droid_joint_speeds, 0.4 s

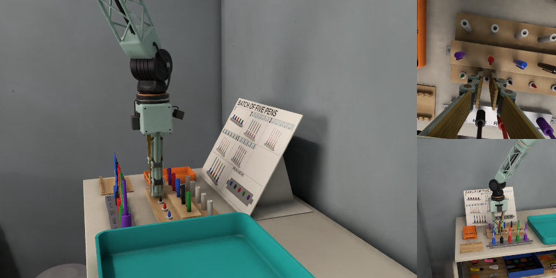R joints 45 52 92 0 36 -136, 632 -602 853, 0 0 -100, -100 -2 0, 15. Torso joints 152. Camera -449 -431 1223, 94 -28 -21, -29 -96 -1

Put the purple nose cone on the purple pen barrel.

[0.00, -0.01, 0.02, 0.00, -0.03, 0.01, 0.98, 0.000]
